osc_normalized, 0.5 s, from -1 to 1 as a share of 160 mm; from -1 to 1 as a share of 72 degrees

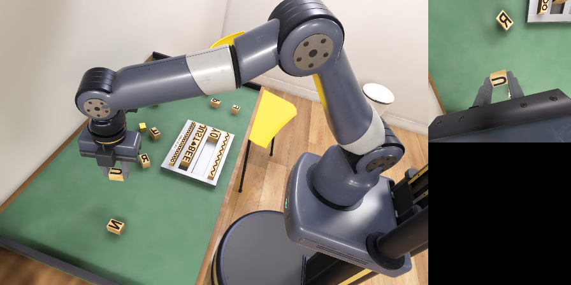R 597 229 97, 0 0 -100, -96 -27 0, 31. Base. Camera 351 536 627, 9 -68 -73, -94 -29 15

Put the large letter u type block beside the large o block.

[-0.449, -0.664, 0.003, -0.002, -0.001, -0.093, 0.60, 0.000, 0.000, 0.000]
